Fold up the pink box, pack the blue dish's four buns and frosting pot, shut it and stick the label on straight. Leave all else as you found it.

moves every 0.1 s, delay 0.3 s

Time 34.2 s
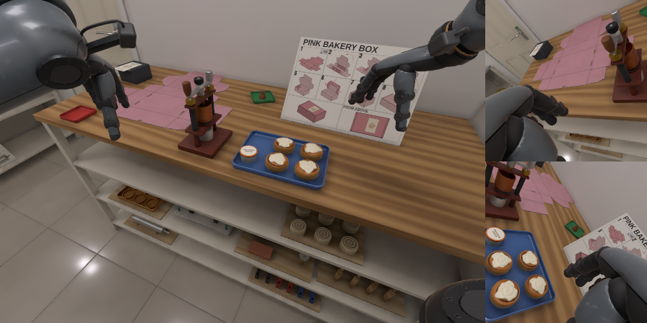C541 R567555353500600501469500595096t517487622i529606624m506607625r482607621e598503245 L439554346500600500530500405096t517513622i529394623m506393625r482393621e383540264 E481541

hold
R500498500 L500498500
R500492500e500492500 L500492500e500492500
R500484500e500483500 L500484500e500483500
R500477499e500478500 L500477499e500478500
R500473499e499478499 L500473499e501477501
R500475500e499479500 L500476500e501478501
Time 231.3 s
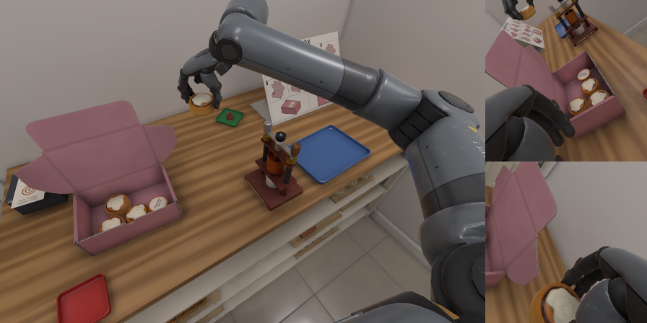C548 R471579374500599512407495537055t517510624i527583625m506581625r487540566e571557322 L360597308500600500420500440032t516478623i526429624m506430625r485429621e369543213 E483547

R463532478504488501500
R463533479504488501500
R463533479504488501500
R462533478505488501500
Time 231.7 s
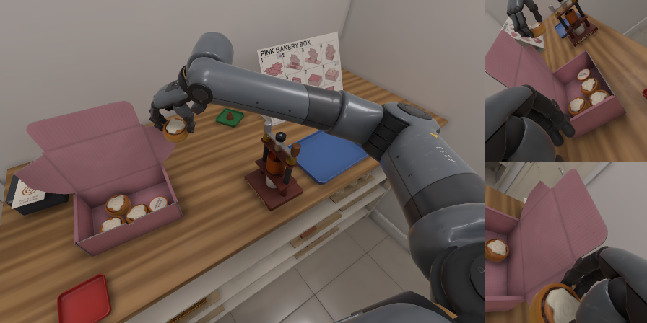C548 R454592365496598517402493518055t517510624i527583625m506581625r487540566e562564324 L360597308500600500420500440032t516478623i526429624m506430625r485429621e369543213 E483547

R464534479505488501500
R470538484503490501500
R477540490502493500500
R488526496e489507497
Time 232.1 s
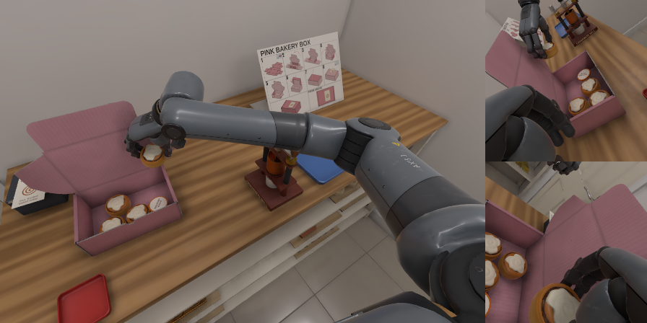C548 R437607356492597522400492499055t517510624i527583625m506581625r487540566e551571323 L361597308500600500420500440032t516478623i526429624m506430625r485429621e369543213 E483547

R497509499501499501500
hold
hold
hold
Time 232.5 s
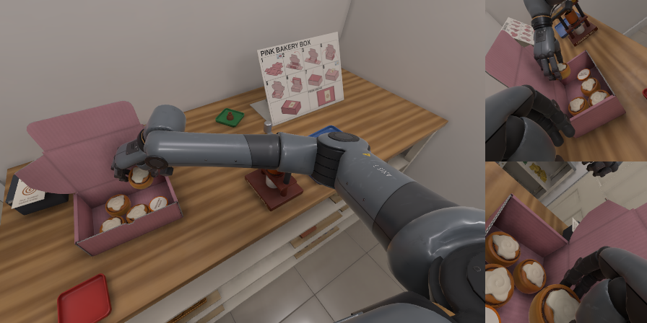C548 R427621351490596524401492488055t517510624i527583625m506581625r487540566e542576322 L361597308500600500420500440032t516478623i526429624m506430625r485429621e369543213 E483547

hold
R498515502
R497530503
R497537504
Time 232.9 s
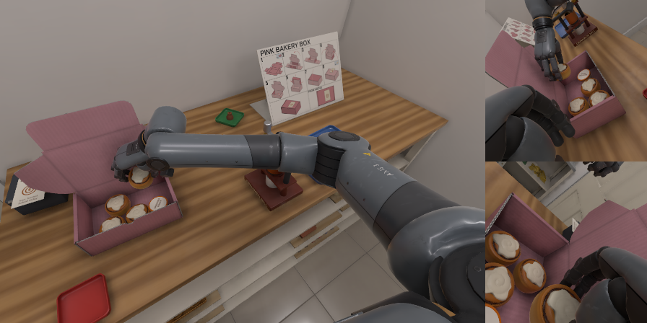C548 R427621351489596525401491488055t517510624i527583625m506581625r487540566e542576322 L360597308500600500420500440032t516478623i526429624m506430625r485429621e369543213 E483547

R497535504
R498530502
R499523501
R500518500
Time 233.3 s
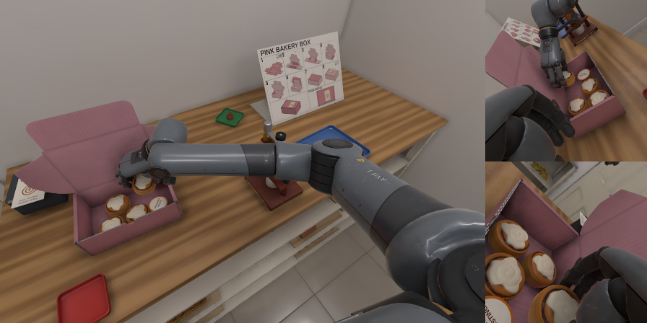C548 R426632352489596525401492488055t517510624i527583625m506581625r487540566e540580320 L360597308500600500420500440032t516478623i526429624m506430625r485429621e369543213 E483547

R501515500
R500509500
hold
hold
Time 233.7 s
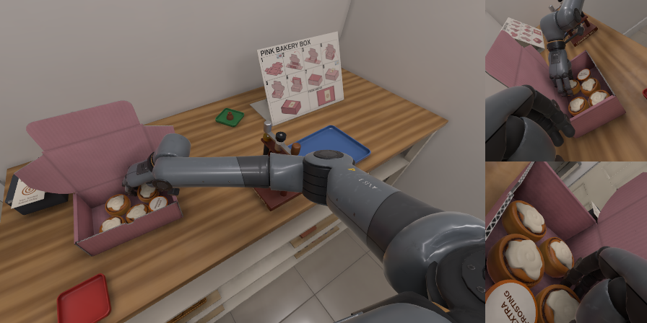C548 R425642353489596525401492488055t517510624i527583625m506581625r487540566e538584317 L361597308500600500420500440032t516478623i526429624m506430625r485429621e369543213 E483547

hold
Rt500499500i500501500m500501500
Rt500496500i500504500m500505500r500500501
Rt500492500i501507500m500509500
Rt500492500i501507500m500509500
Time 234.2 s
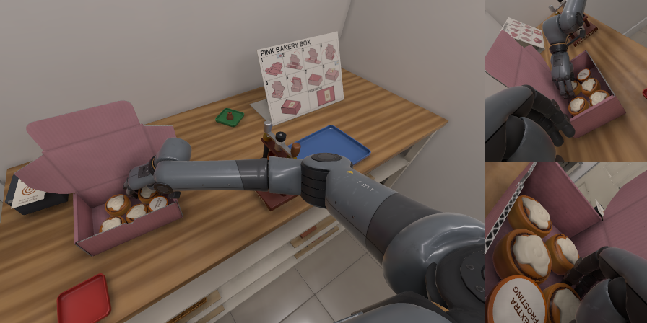C548 R425645353489596525401492488055t517510624i527583625m506581625r487540566e537585317 L360597308500600500420500440032t516478623i526429624m506430625r485429621e369543213 E483547

hold
hold
R500498500
R500495500i500501500
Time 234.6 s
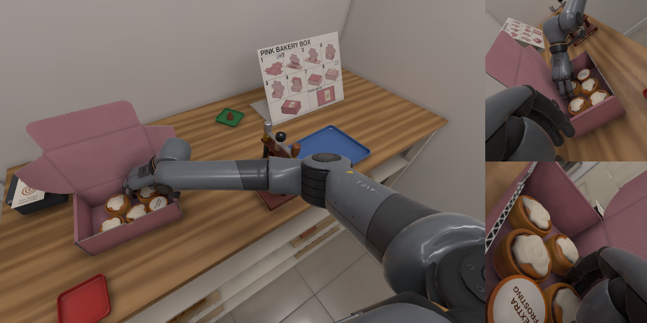C548 R425645353489596525401492488071t516503624i528591625m506591625r487540566e537585317 L361597308500600500420500440032t516478623i526429624m506430625r485429621e369543213 E483547

R501483498
R502465493
R503453490
R504450489e511480510
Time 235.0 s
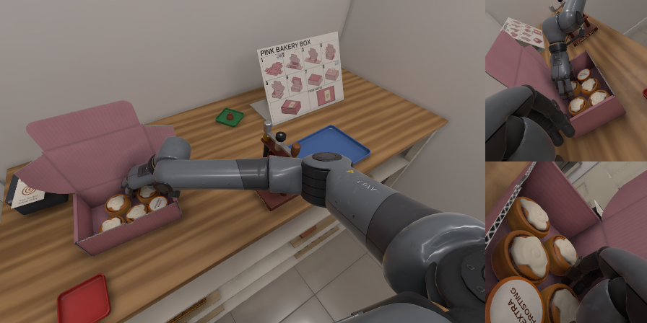C548 R425644353489596525401491488074t516501624i528592625m506592625r487540566e537585317 L361597308500600500420500440032t516478623i526429624m506430625r485429621e369543213 E483547

R514456490498502499500
R528466492497504499500
R541478495495506499500
R548485497494507498500
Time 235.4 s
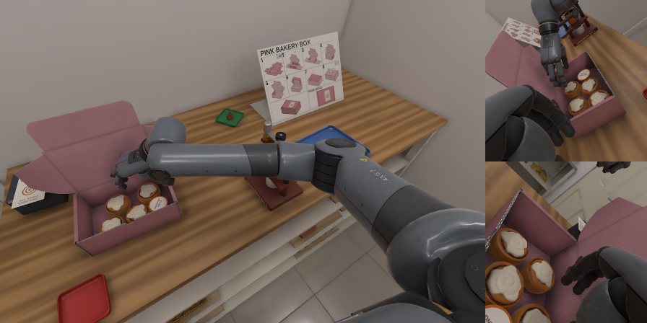C548 R426627349488596525401491488075t516501624i528592625m506592625r487540566e542579320 L360597308500600500420500440032t516478623i526429624m506430625r485429621e369543213 E483547

R550489497494507498500
R550490497495507498500
R550490497494508498500
R550490497494508498500
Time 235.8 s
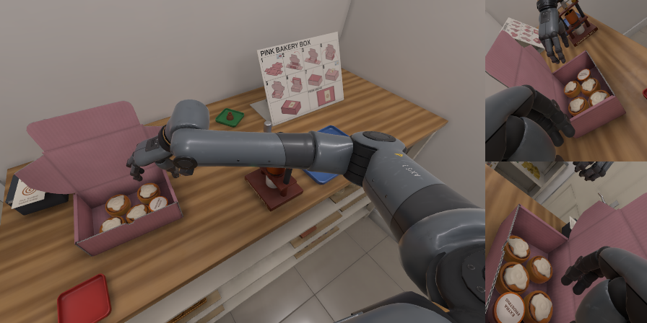C548 R444615346492598520400492498075t516501624i528592625m506592625r487540566e557576321 L360597308500600500420500440032t516478623i526429624m506430625r485429621e369543213 E483547

R551491497494507498500
R551490497494507498500
R550490497494508498500e541477480
R550490497494508498500
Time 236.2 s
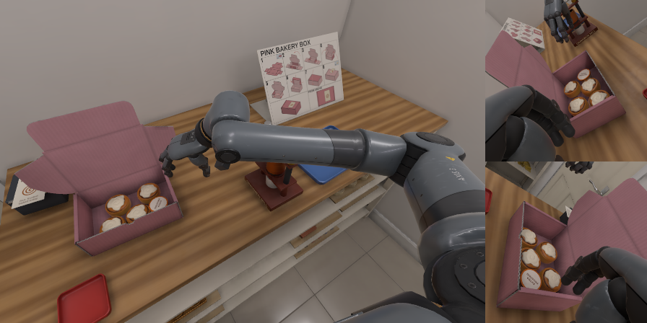C548 R466610344496599513401494510075t516501624i528592625m506592625r487540566e576572316 L361597308500600500420500440032t516478623i526429624m506430625r485429621e369543213 E483547

R550490498494508498500
R550490498494508498500
R539493498495506499500
R520497499
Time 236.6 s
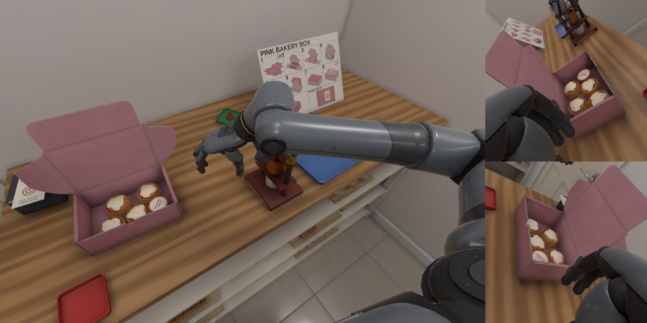C548 R487605342499600505402497521075t516501624i528592625m506592625r487540566e594563307 L360597308500600500420500440032t516478623i526429624m506430625r485429621e369543213 E483547

hold
hold
hold
hold
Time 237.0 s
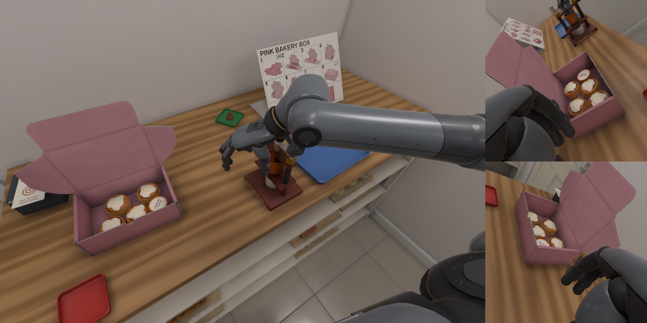C548 R500603341499600500404499528075t516501624i528592625m506592625r487540566e604554297 L360597308500600500420500440032t516478623i526429624m506430625r485429621e368543214 E483547

hold
B495500500
B485500500
B475500500
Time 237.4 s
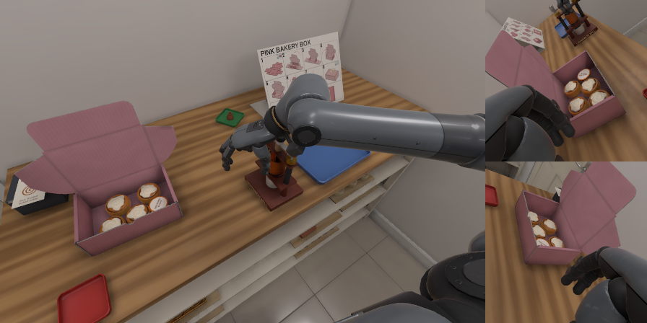C548 R500603341500600500404500528075t516501624i528592625m506592625r487540566e605554297 L361597308500600500420500440032t516478623i526429624m506430625r485429621e369543213 E483547

B465500500
B456500499
B448500499
B442500499
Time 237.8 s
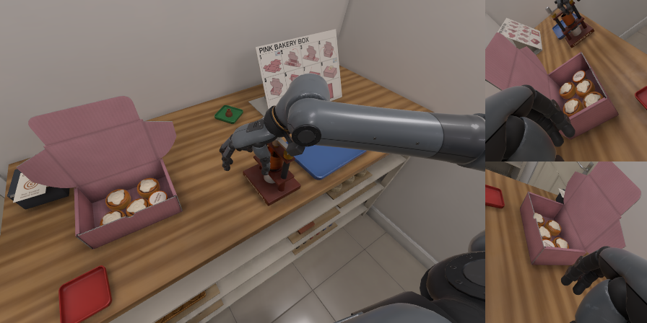C548 R500603341500600500404500528075t516501624i528592625m506592625r487540566e605554295 L361598307500600499420500440032t516478623i526429624m506430625r485429621e369543212 E483547

B436500499
B433500499
B432500499
B432500500
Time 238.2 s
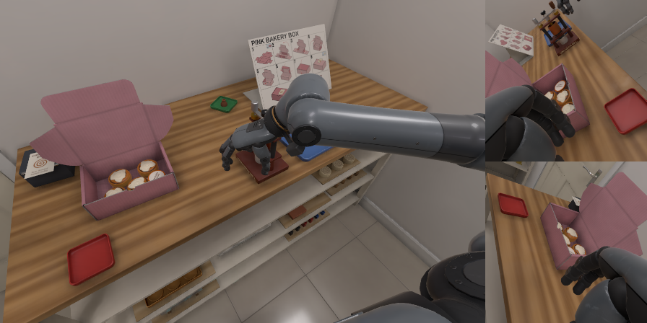C548 R500603341500600500404500528075t516501624i528592625m506592625r487540566e604554300 L361597308500600500420500440032t516478623i526429624m506430625r485429621e368543216 E483547

B433500500
B438500500
B442500499
B448500499
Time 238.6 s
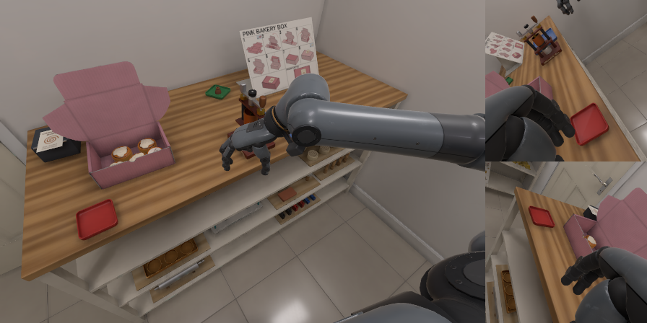C547 R500603342500600500404500528075t516501624i528592625m506592625r487540566e604554301 L360597308500600500420500440032t516478623i526429624m506430625r485429621e368543217 E483547

B456500499
B465500500
B475500500
B485500500
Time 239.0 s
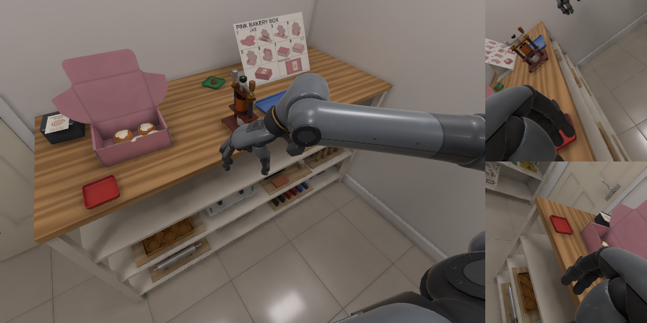C547 R500603342500600500404500528075t516501624i528592625m506592625r487540566e604554300 L360597308500600500420500440032t516478623i526429624m506430625r485429621e368543216 E483547

B495500502
B500500510
B501500524
B500500541
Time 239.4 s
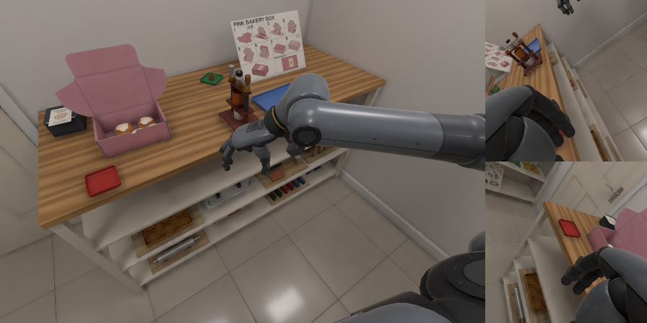C547 R500603342500600500404500528075t516501624i528592625m506592625r487540566e604554298 L360597308500600500420500440032t516478623i526429624m506430625r485429621e369543215 E483547

R498498498 L498500497 B500500555
L498500496 B500500564
L498500498 B500500570
B500500573
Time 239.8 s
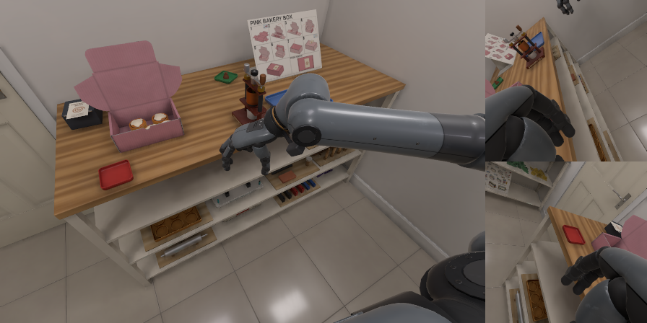C548 R500603341500600500404500528075t516501624i528592625m506592625r487540566e606554294 L360597308499600500420499440032t516478623i526429624m506430625r485429621e368543216 E483547

R500501500 L501499500 B500500574
B500500570
B500500563
B500500553
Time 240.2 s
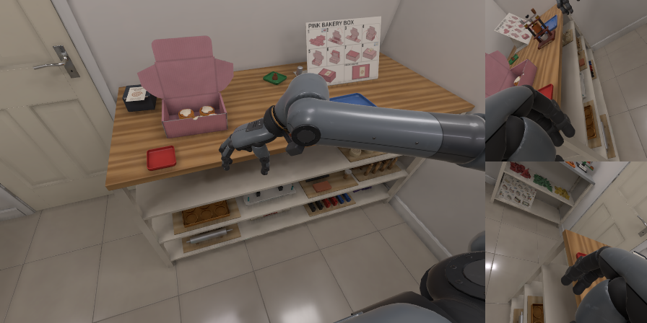C548 R500603342500600500404500528075t516501624i528592625m506592625r487540566e607554294 L360597308500600500420500440032t516478623i526429624m506430625r485429621e369543217 E483547

L501500501 B500500540
R502500501 B500500526
R503500501 B500500510
R503500501 L502499502 B504500499
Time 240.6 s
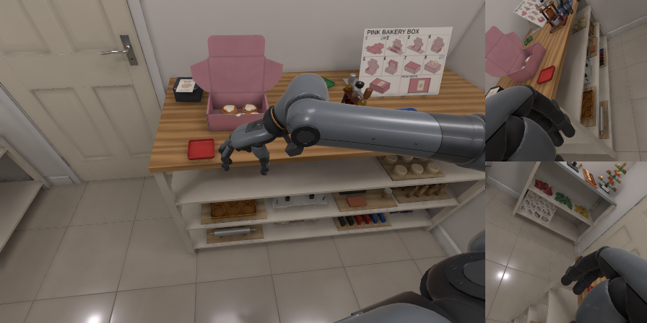C548 R500603342500600500404500528075t516501624i528592625m506592625r487540566e606554296 L360597308500600500420500440032t516478623i526429624m506430625r485429621e369543215 E483547

B513500493
B524500489
B534500486
B543500482
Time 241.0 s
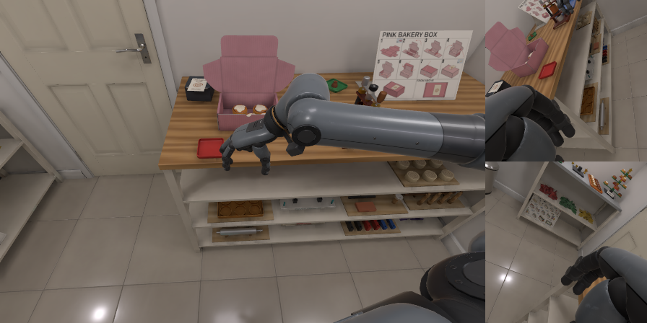C547 R500603342500600500404500528075t516501624i528592625m506592625r487540566e605554298 L360597308500600500420500440032t516478623i526429624m506430625r485429621e369543214 E483547

L499502503 B550499479
L501500501 B557499476
B562499475
R501500501 L501500502 B566499474
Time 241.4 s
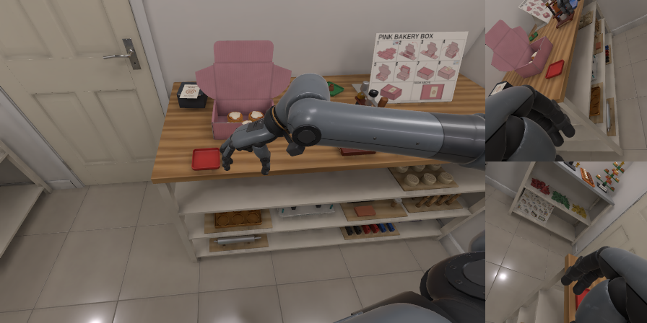C548 R500603342500600500404500528075t516501624i528592625m506592625r487540566e605554295 L361597308500600500420500440032t516478623i526429624m506430625r485429621e370543210 E483547

B568498472
B569498472
B567498474
B564499476
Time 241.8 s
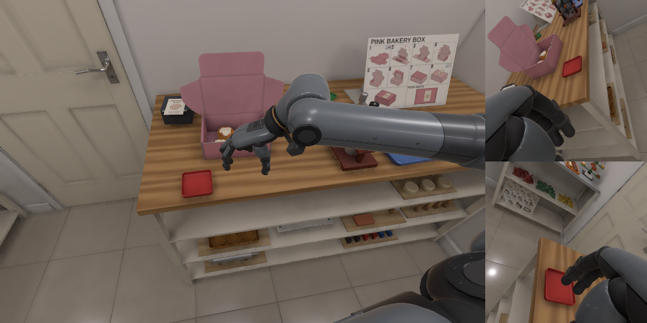C548 R500602342500600500404500528075t516501624i528592625m506592625r487540566e605554295 L361597308500600500420500440032t516478623i526429624m506430625r485429621e370543209 E483547

B559499477
B554499479
B547499480
B538499484
